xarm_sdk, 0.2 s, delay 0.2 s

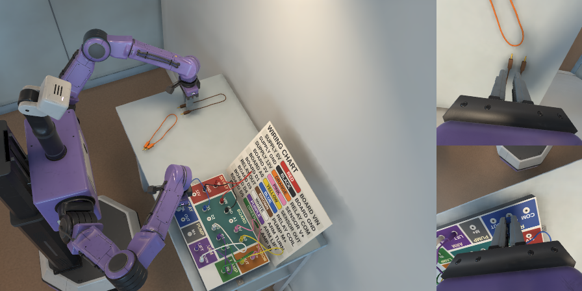R 401 -214 77, -1 0 -100, 3 100 0, 10. L 565 223 81, 0 0 -100, -12 99 0, 18. Base. Camera 256 -811 1454, 22 49 -84, 95 -32 6
right.set_servo_cartesian([400.6, -214.2, 76.9, -179.9, -0.6, 178.1])
right.set_gripper_position(94)
left.set_servo_cartesian([565.0, 222.5, 81.1, -179.9, -0.2, -173.0])
left.set_gripper_position(166)
base.move(0.0, 0.0, 0.0)

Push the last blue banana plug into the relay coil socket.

right.set_servo_cartesian([400.4, -214.3, 63.8, -179.9, -0.5, 178.1])
right.set_gripper_position(0)
base.move(-0.1, -0.1, 0.0)
